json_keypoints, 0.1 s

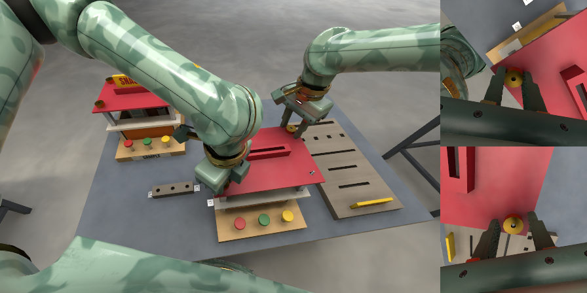R 514 -122 223, 0 0 -100, 72 69 0, 42. L 308 38 225, 0 0 -100, 90 -44 0, 25. Base. Camera 147 14 584, 59 12 -80, 19 -98 0
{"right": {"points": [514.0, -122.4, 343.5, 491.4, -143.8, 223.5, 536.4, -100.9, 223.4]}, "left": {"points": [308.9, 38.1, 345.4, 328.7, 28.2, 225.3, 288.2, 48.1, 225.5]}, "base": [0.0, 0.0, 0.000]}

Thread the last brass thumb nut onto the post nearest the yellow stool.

{"right": {"points": [514.1, -124.5, 353.9, 492.2, -146.7, 233.9, 535.6, -102.3, 233.9]}, "left": {"points": [308.5, 37.6, 345.0, 317.8, 25.5, 224.9, 298.2, 50.4, 225.1]}, "base": [0.0, 0.1, 0.000]}
